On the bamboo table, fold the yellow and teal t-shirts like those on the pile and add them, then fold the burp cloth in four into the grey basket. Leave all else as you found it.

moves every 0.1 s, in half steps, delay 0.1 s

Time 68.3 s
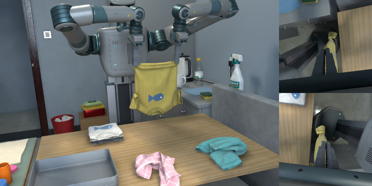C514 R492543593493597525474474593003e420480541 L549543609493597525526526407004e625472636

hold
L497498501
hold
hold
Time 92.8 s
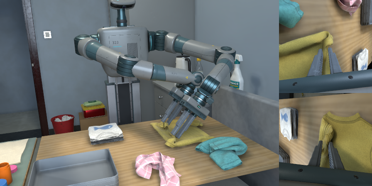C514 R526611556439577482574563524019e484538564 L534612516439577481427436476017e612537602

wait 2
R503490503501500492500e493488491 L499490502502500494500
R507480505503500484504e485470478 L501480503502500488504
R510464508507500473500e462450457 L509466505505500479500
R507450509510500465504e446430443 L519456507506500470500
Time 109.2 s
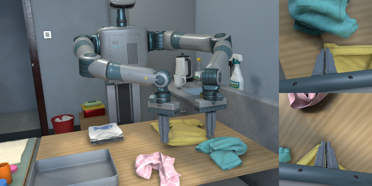C514 R522613505501600495421503561004e443532541 L572615514500600500405500470003e603519589

R498490487496454501500e502490501 L499490497
R500494487495454502500 L499494497
R501496485495454502500 L499494497
R502498488495454502500 L499496497
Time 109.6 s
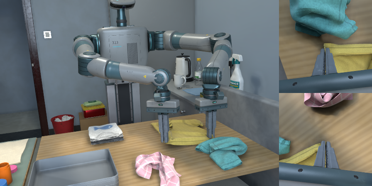C514 R522612502502600493408505539004e443530541 L572614514500600500405500470003e603519589

R502498488495454502500 L501496498
R501498485495454502500 L501494498
R501500485495454502500 L501494498
R501500485495454502500 L499496496
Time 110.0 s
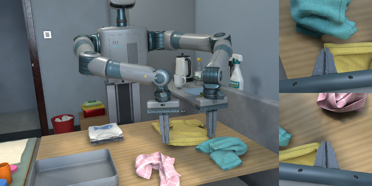C514 R522612500502600490401504515004e444530541 L572614513500600500405500470003e602519589

R503502486494454504500 L499496496
R503502486494454504500
R501504485494456504500 L499496497
R500502487497462503500 L501496498
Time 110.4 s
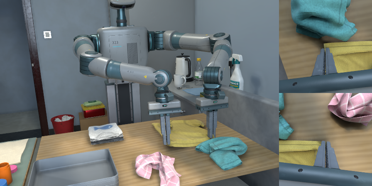C514 R523612498503599489400502492004e445530541 L572613512500600500405500470003e602519588

R499502491497470501500
R499500496497480501500
R499500497
L497498501
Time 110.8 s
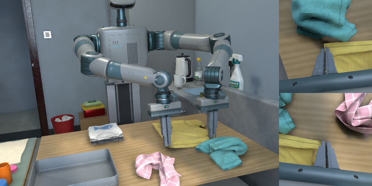C514 R523613495504599487404500471004e445530541 L573613512500600500405500470003e602519588

hold
hold
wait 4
R501492504497500501500e515492501 L499498502
R504488506496500505500 L499502502
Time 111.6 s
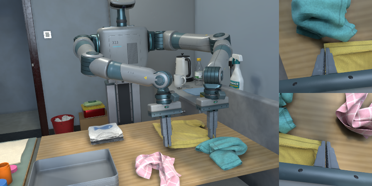C514 R524613495504599487405499469004e446530541 L573613511500600500405500470003e602519588

R513480507490502509500 L499504502501502498500
R520478509486502514500 L499508502
R526480511482502515500 L497510501501504498500
R528486512481502519500 L497510501
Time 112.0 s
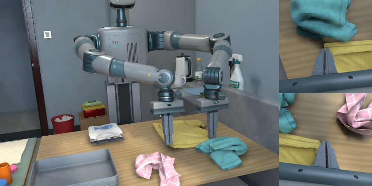C514 R525612495500599484405496470004e449528542 L573614511500600500404500470003e601519588

R528492512479500518500 L497510501
R530498511477500517500 L497510501
R530502511477498517500 L497508503
R530506511477496517500 L497506503
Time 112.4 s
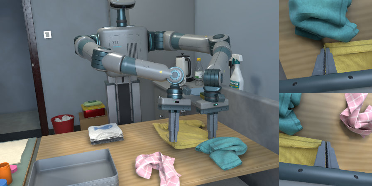C514 R530610497491596474405484472004e459526546 L573616511500600500404501472003e601521587

R530512511478496515500
R528516512480494514500 L497502501
R524520515483494513500
R520522516484494516500
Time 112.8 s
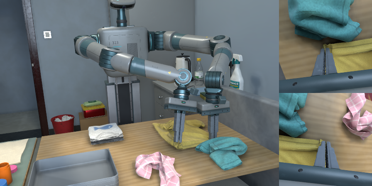C514 R535611498485591462407474474003e466527549 L574618512499600499404499472003e602522589

R514522515
hold
hold
hold
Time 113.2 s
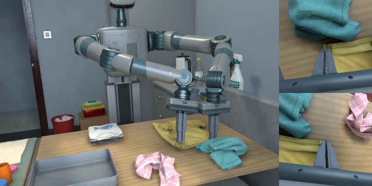C514 R537612498488591460407476473003e467528550 L574618512497600496404496474003e604522590

hold
hold
R498516512492498516500
R498516512495498509500
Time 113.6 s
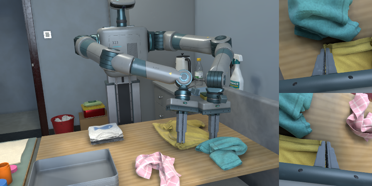C514 R537612498488591460407476473003e467528550 L574618512496600496404495474003e604523590

R498518512501498498500
R498516512506498489500
R496512511510498482500e461508484
R494506506513500475500
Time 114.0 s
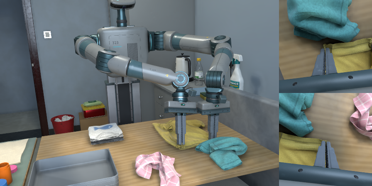C514 R538614499494593463406483472003e462529548 L573618511497600498404497473003e603522589

R492502504515500469500
R494502504518500466500
R495502502517500470500
R497500503513500475500
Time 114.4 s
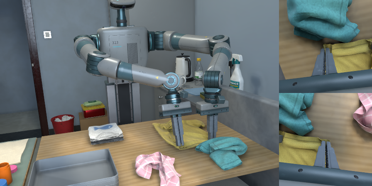C514 R537616500511595472404502471003e452530543 L573617511500600500404500472003e601522587

R497500503508500484500
hold
R499498504502500494500
R497496501
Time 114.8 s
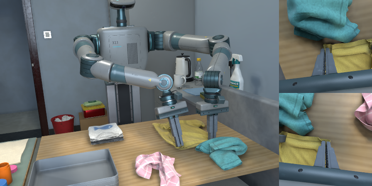C514 R537616500519595476405512471003e445533542 L573617511500600500404501472003e600522587

hold
R497498501501500498500
hold
R497496501501500498514
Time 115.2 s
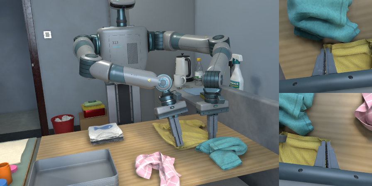C514 R537616500520595477405513471003e444533541 L573618511500600500404501472003e600522587

R497482501503500497500
R497464503506500496512
R494440504513500492500
R491424507519504490500
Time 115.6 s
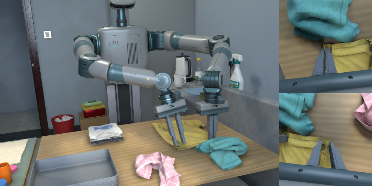C514 R537613500522595479405515471024e443532541 L573618511500600500404501472003e600522587

R488424509520516492500
R485434514517528500500e499464496
R481444517515536505500e511462498
R479450518514542507504
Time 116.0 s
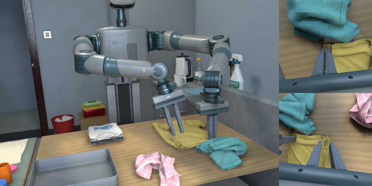C514 R535602501523596486404520482024e439528539 L573617511500600500404501472003e600522587

R474456520514544509500
R470460523512544508505
R467464527512544508500
R467466528512544508500
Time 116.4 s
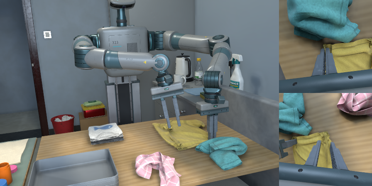C514 R532596505516598488402517507029e440522539 L573618511500600500404501472003e600521587

R464468530514544509500
R463470532514544509503
R463474533514544509500
R463474532514544509500e496484499
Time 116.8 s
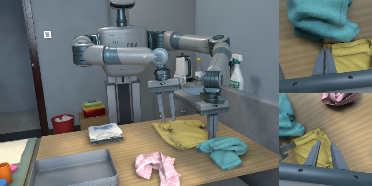C514 R526591509509599492406511531032e439519538 L573618511500600500404501472003e600521587

R465474534514542509500e496482499
R467474533512542508500
R468478535510544508500
R470478536509546505503
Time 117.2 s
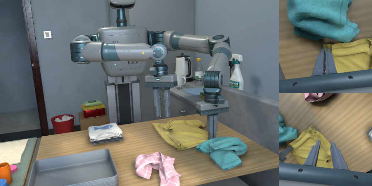C514 R521587514503600498416504553032e437516538 L573617511500600500404501472003e600521587

R470478536505546504500
R471476534504546501500
R472478537502546501500
R473478539502546501500
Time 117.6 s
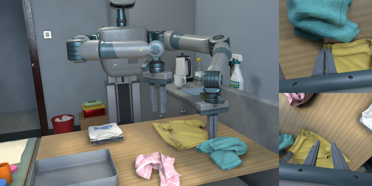C514 R517584519501600500432501573035e433514537 L573618511500600500404501472003e600521587

R473480539502546501500e475486498 Le493504495
R473480541502546501500
R473482541502546501500
R472482543502546501500
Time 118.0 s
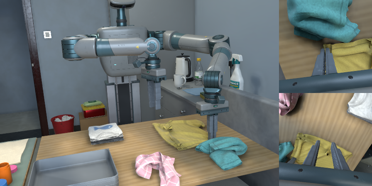C514 R513581525501600500453500588035e428512536 L573618511500600500404500472003e600521587

R474482544502546501500
R474482544500546500500
R475484546500546500500
R474486548500546500500
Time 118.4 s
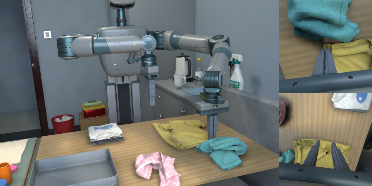C514 R510579531501600500473500596035e424510536 L573618511500600500404501472003e600521587

R474486548502546501500
R475488546502544501500
R479490541502538501500e487492500
R484492534502530501500e487494500
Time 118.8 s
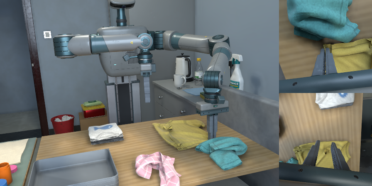C514 R506577539501600500501500600035e420509536 L573618511500600500404501472003e600521587

R488494523502520501500e496492501
Re496496501
Le492500493
R497498503
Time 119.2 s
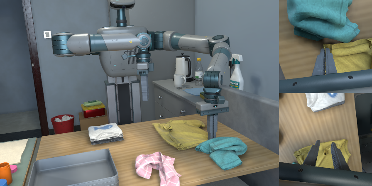C514 R504576542501600500512499599035e419508536 L573618511500600500404501472003e600522587

hold
L497498503
hold
hold
R516506510498506499500
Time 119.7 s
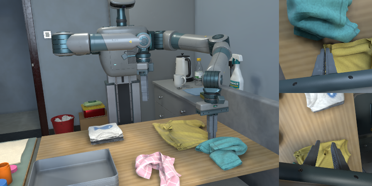C514 R504576543501600501513499599035e419507536 L573618511500600500404501472003e600521587

R534516516497514497500
R562530528495526496500
R583540536493534495500
R593546542491540495500
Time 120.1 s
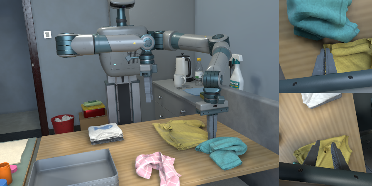C514 R510579545502600499521500598035e423508536 L573617511501600500404501472003e600521587

R597548543489542494500
R597548543490544492500
R595546542490544492500
R592544539490544492500
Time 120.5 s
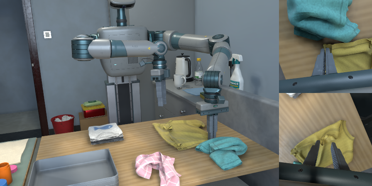C514 R526587551504600493543504590035e438513538 L573618511500600500404501472003e600521587

R589544538490544492500
R585542534490544492500
R584540534490544492500
R581538529492544493500e588526540
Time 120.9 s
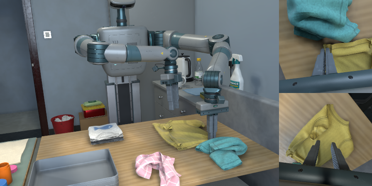C514 R538593557504599488562507578035e454518543 L573618511500600500404501472003e600521587

R579536528494544492500
R576532525497544490500
R574526524497544490500
R570526523497544490500
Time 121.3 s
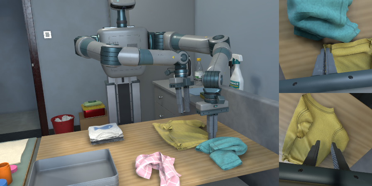C514 R553600561504599484581506558035e467523549 L573618511500600500404500472003e600522587

R569526522499542491500
R565534521500542489500
R561540519500540489500
R549548517501530492500
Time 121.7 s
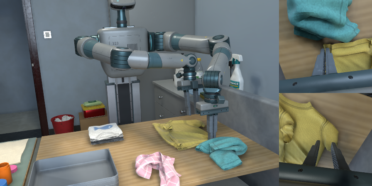C514 R564605564505598482593503537035e478527557 L573617511500600500404501472003e600521587

R536548513499516496500
R519536507
hold
R501506503
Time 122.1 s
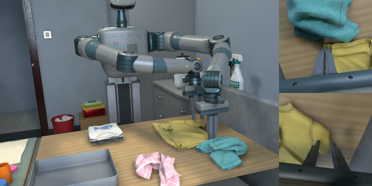C514 R570612566505598482596501528035e484533562 L573618511500600500404501472003e600522587

hold
hold
hold
R499512502
R497524501
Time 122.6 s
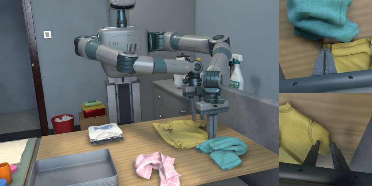C514 R570613566505598482596500528035e484534563 L573617511500600500404501472003e600521587

R497524503
hold
hold
hold
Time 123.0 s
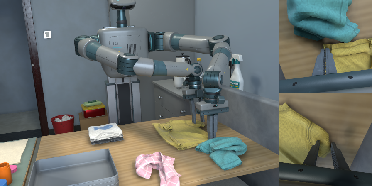C514 R570616567505598482596500528035e484536563 L573618511500600500404501472003e600522587

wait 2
R498500499
hold
R498502499
R497502501
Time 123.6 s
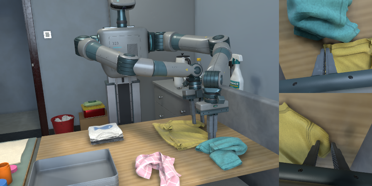C514 R570617566505598482596500528035e484536563 L573617511500600500404501472003e600522587

R497502501
hold
hold
R497500501500500500495
hold
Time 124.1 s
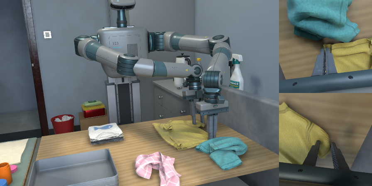C514 R570617566505598482596500528035e484537564 L573617511500600500404501472003e600522587

R496502501500500500496
hold
R494500500500500500495
R494500500
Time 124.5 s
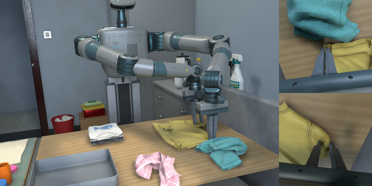C514 R570618566505598482596500528026e484537564 L573617511500600500404501472003e600522587

R492500499500500500496
R492502499
R492502499498500499495
hold
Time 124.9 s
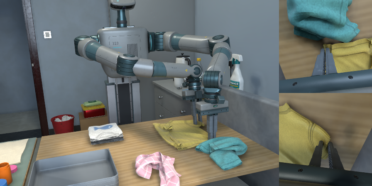C514 R569618566505598482596500528017e483537563 L573618511500600500404501472003e600522587

R492500497500502500496
R492502497
R492502497501500498497
R492502499
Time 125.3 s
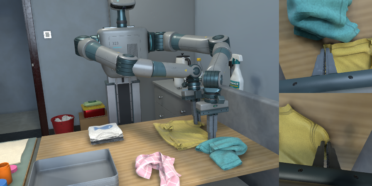C514 R569618566505598481596501528008e483537563 L573617511500600500404501472003e600522587

R492502499500500500500
R492502499
hold
R494502500500500500490
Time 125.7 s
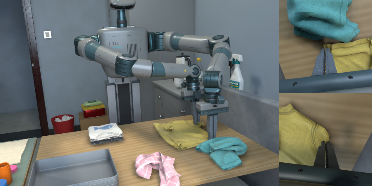C514 R568618566505598481596500528004e482537562 L573617511500600500404501472003e600522587

hold
hold
hold
hold
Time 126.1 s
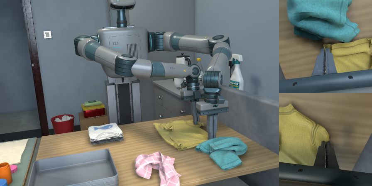C514 R568618565506598482596500528004e482537562 L573617511500600500404501472003e600522587

R494494500501500498500 L497494501501500498500
R492486499502500494500 L496490501502500494500
R488474498503502491500 L494486500501500490500
R484462498507502486500 L492480499503502486500
R480456497508500484500 L489478500504502482500
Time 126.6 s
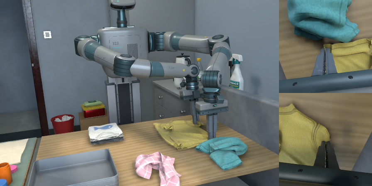C514 R567616565508598482596498528004e479537560 L572617511503600501404503472003e599521586

R478456496509500482500 L489478500505500480500
R474460495509500480500 L487480500507500479500
R472462494509500480500 L486480497505500479500
R468464493512500479500 L484480497506500477500
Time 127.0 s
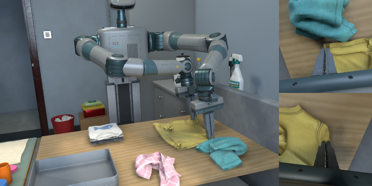C514 R564610564517598486595487527004e470536553 L571614511512599504405513473003e595518583

R465466492511498481500 L484480498506500477500
R462472493511498481500e419508465 L484482498505500479500
R460474492511498481500 L484484497505500479500
R460480492511498481500 L482486496505500479500
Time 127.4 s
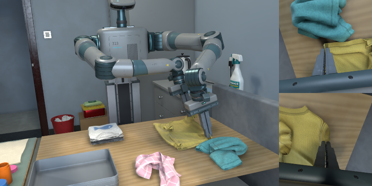C514 R559605563527596492593476527004e458537547 L569611510524597507407525473003e588516578

R458484492511498481500 L480490497505500479500
R457490491512498479500 L480492497506500477500
R457496491512498479500 L480494497506500477500
R457502489512498479500 L478498496506500477500
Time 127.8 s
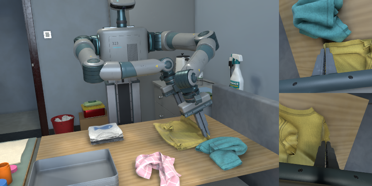C514 R553602561538593498590464526004e445539543 L566610510535593510410536474003e580516573

R457506489512496479500 L478500496506500477500
R457510489512496479500 L478502496505500479500
R457512491512496479500 L478502496505500479500e423520473
R458514492512498479500 L478502496506500477500
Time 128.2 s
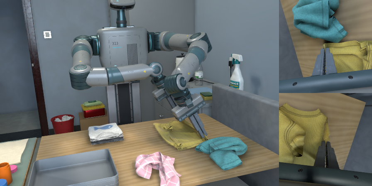C514 R546603559548588505585453525004e430546541 L563610509546588513416548476003e570517569

R461514490512498479500 L478502496506500477500
R463518491512496479500 L480504497506500477500
R465522492512496479500 L480506497506500477500
R468526493512496479500 L482510498506502477500
